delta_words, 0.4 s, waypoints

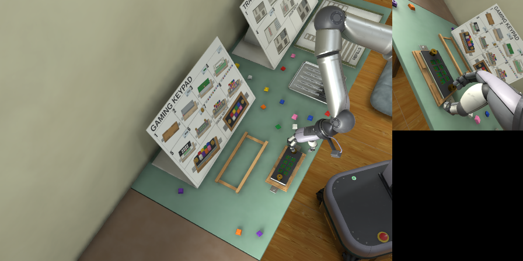R 226 1256 680, 0 100 0, -97 0 24, 40, tips 12 13 104, 20 66 106, 5 66 105, -8 34 55. Base. Camera 1312, -9 85 52, 99 10 0

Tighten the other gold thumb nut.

R left 4 down 1 away 25 ccw 61t500500500i500500500m500500500r500500500 B500500500
